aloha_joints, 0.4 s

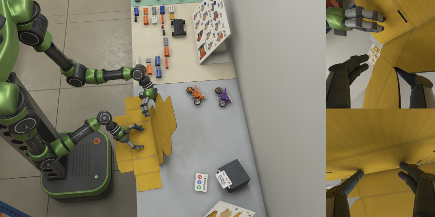R joints -31 -12 109 -56 -84 -37, 509 -126 822, 77 4 -64, 2 100 8, 78, tips 0 -47 146, 12 50 147, -12 48 147. L joints -6 11 90 37 -67 -116, 581 -29 899, 0 -96 -29, 73 19 -65, 53, tips 0 36 145, 12 -34 146, -12 -34 146. Torso joints 598. Base. Camera 611 -850 2419, 2 49 -87, 100 -8 -3
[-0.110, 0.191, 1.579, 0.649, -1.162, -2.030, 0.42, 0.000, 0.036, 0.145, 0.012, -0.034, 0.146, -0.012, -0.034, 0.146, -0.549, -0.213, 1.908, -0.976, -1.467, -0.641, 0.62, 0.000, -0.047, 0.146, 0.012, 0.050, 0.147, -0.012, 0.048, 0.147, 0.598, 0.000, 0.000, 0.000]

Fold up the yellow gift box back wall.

[-0.139, -0.084, 1.758, 0.892, -0.762, -2.522, 0.38, 0.000, 0.031, 0.145, 0.012, -0.035, 0.146, -0.012, -0.035, 0.146, -0.546, -0.206, 1.890, -0.975, -1.466, -0.637, 0.62, 0.000, -0.047, 0.146, 0.012, 0.048, 0.148, -0.012, 0.048, 0.146, 0.597, 0.000, 0.000, 0.000]
